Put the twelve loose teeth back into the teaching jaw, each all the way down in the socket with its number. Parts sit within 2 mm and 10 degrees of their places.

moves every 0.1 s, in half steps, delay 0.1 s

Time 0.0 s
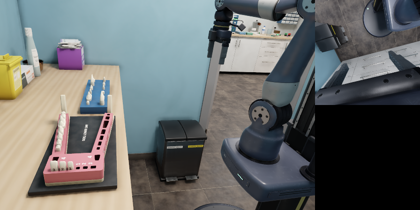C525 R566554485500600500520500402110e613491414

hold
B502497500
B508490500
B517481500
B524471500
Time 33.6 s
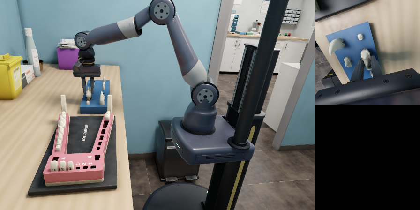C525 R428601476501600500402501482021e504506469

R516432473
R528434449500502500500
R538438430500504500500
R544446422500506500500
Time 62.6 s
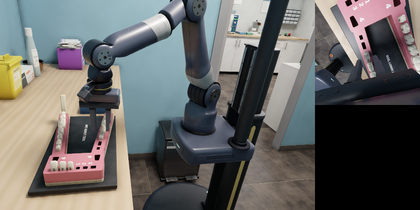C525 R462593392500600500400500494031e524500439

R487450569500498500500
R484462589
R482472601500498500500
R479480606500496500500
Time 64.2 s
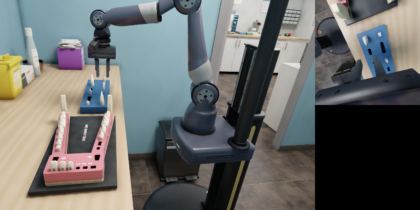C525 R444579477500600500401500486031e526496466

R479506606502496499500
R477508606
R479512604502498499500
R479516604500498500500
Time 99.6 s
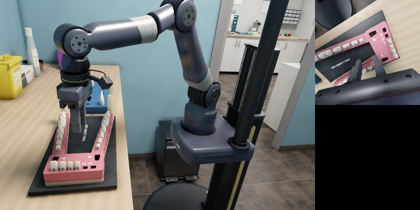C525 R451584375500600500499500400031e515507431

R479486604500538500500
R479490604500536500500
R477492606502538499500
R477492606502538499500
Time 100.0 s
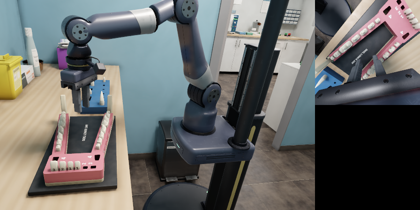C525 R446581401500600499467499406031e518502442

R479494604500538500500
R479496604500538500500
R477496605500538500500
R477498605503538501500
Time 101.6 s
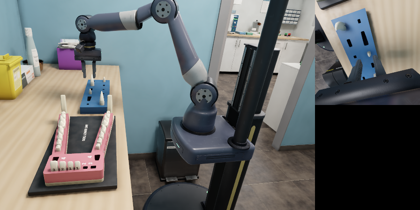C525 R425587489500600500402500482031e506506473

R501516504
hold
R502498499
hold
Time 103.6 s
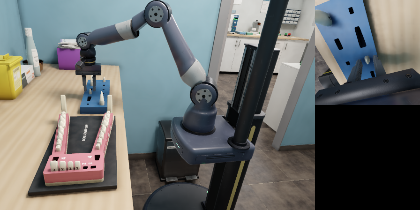C525 R425604491500600500402500482031e500510475

R502506499
hold
hold
R501500502500500500469
hold
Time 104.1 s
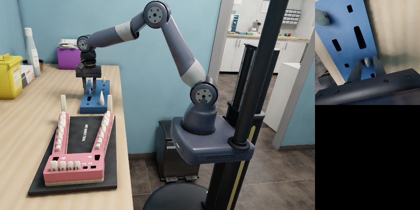C525 R425606491500600500402500482031e500511475

R502498499
hold
hold
hold
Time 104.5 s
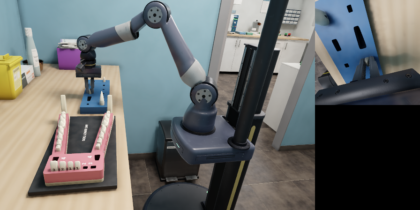C525 R425606491500600500402500482012e500511475

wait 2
R503486501
R503470501
R502454499
R503444497
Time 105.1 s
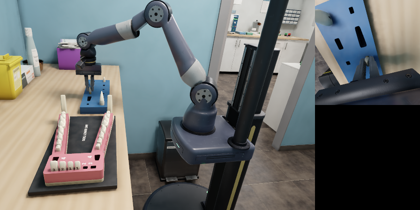C525 R425603491500600500402500482012e501510475

R506444483500498500500
R511452462500496500500
R517462436500488500500
R525470416500478500500
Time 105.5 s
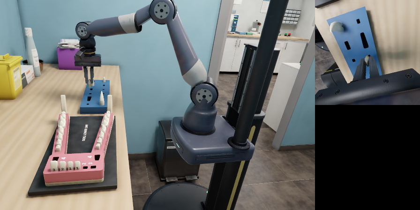C525 R426591485500600500402500480012e505506472

R527476407500472500500
R526482407500468500500
R527486405500464500500
R527488405498462501500
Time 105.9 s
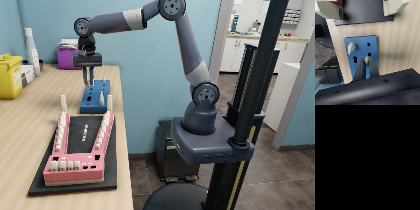C525 R431587467500600501408500461012e512502465

R527488405497464499500
R525490406499464498500
R526492403500464500500
R527494407498464501500
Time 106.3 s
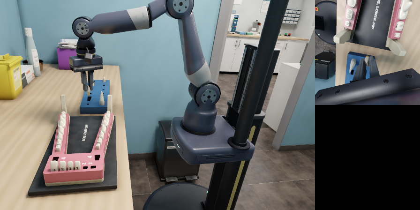C525 R437584443500600501425501434012e517500458

R527494407498464501500
R527494405500464500500
R525496406499464498500
R525498406499464498500
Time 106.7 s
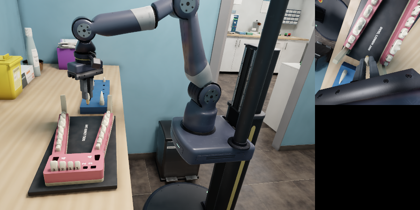C525 R443583421500600501446500416012e519499451

R526498407498464501500
R527498407498464501500
R526498407500466500500
R527500405500466500500
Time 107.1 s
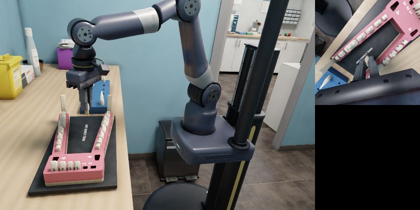C525 R449583400500600500471500404012e519501443

R525502406497464499500
R525504406497464499500
R526506407500464500500
R527508407500464500500
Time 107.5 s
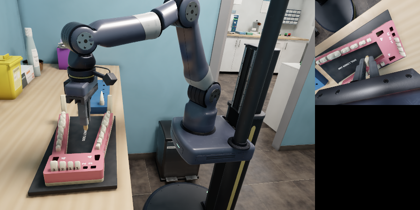C525 R454584379500600500498500400012e518504433

R526514409498472501500
R523518417498480501500
R518524438
R511530462500496500500
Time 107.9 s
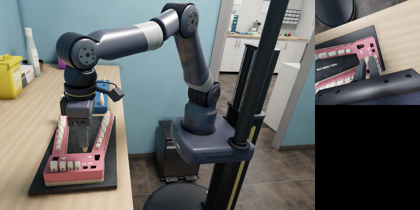C525 R460588359500600501517501402012e516511422

R506528483
R502522495
R501510502
R501502504
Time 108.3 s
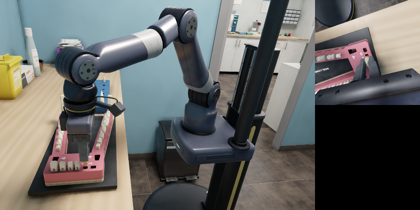C525 R461594355500600501518501402012e515514417

hold
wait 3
R500498504
hold
R500496504
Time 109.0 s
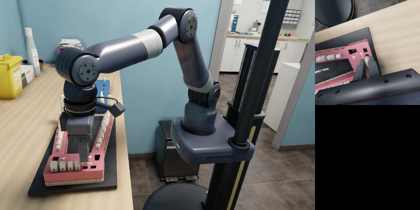C525 R460594356500600501518501402012e515514418

hold
hold
hold
R501502502
R503506501
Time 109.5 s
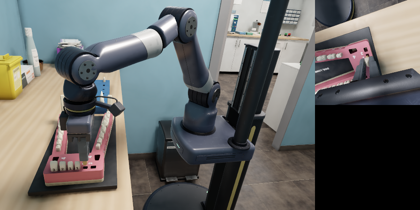C525 R460593356500600501518501402012e515514418

R503510503
R501510504
R501508502
R501508502
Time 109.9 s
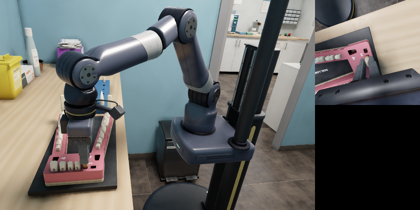C525 R460596356500600501518501402012e515514418

R501510502
R501510504
R501510502
R501510502
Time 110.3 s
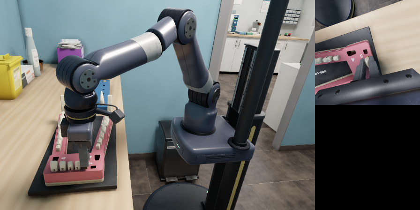C525 R460598356500600501518501402012e514515417

R501510502
R501508504
R503506503
R503502501498500501500
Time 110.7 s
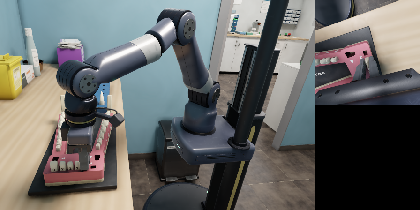C525 R460601356500600501518501402012e514515417

hold
hold
R501500502499500498519
hold
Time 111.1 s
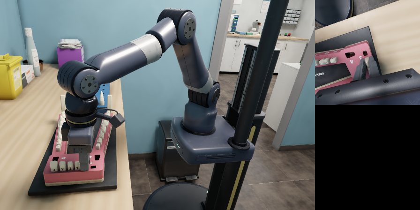C525 R460601356500600500518500402012e514515417

R501500504500500500500
hold
hold
hold
R501484502
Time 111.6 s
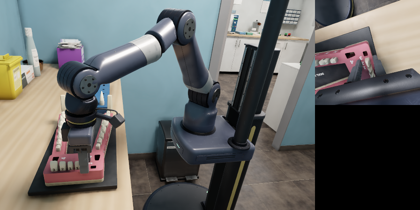C525 R460601356500600500518500402031e514515417

R501468504
R500454513
R498446529500502500500
R493448556500506500500
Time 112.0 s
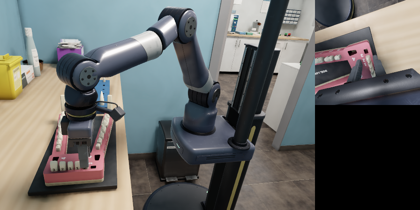C525 R460595357500600500518500402031e515514418

R489458581500510500500
R487468597500518500500
R485476604500524500500
R485482604500528500500
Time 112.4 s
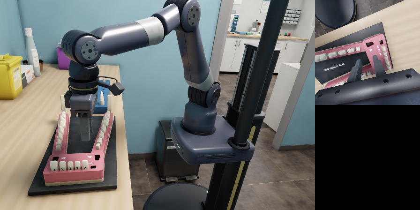C525 R458587370500600500512500401031e518506429

R484484608500530500500
R484486606502528499500
R485488604502528499500
R484490608500530500500
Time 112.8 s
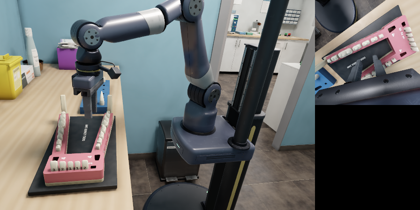C525 R454583395500600500488500401031e522500441

R486490607500530500500
R486492605502528499500
R483494604503528501500
R484496606501528502500
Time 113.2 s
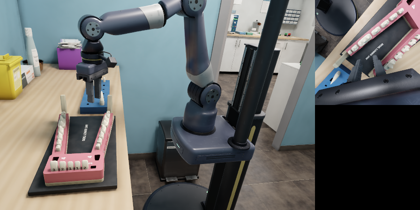C525 R451581416500600499469499405031e525497451

R486494605500528500500
R486496605502530499500
R485498604502530499500
R485498604500528500500
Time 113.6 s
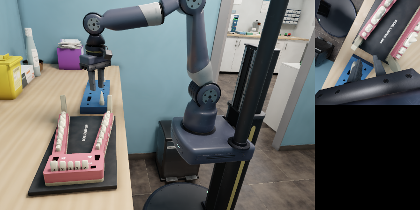C525 R447580442500600500446500416031e526496458

R483498604501528502500
R484498606503528501500
R485500604502528499500
R485500604500528500500
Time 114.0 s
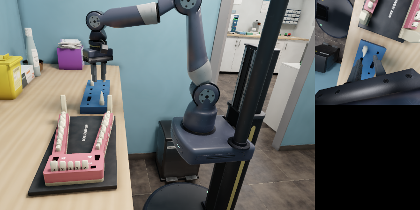C525 R443580465500600500429500430031e524496464

R483500604500530500500
R484502606502530499500
R485504604503528501500
R486504605501528502500
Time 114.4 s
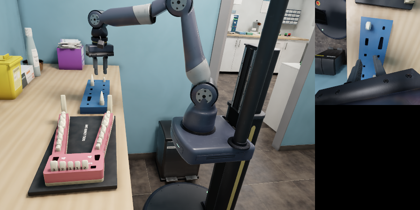C525 R439580488501600500415500447031e519499471

R486504605500530500500
R483508604502530499500
R482510602502528499500
R484512602501522502500
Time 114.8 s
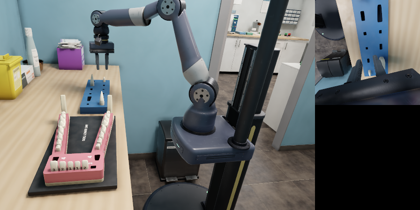C525 R435582512500600500405500468031e512504481

R487516598501518502500
R490522583500512500500
R490526565
R495528538
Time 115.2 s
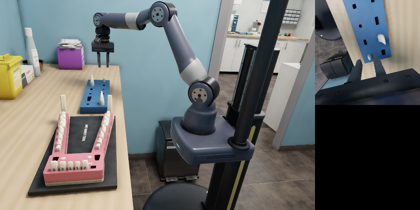C525 R432585531500600499402500481031e505512492

R499524515503500501500
R501512504
hold
hold
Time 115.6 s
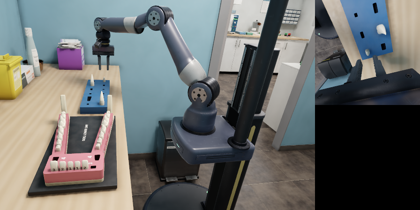C525 R431590538500600500402500482031e503515495

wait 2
R500500496
R502500495
hold
R502498499
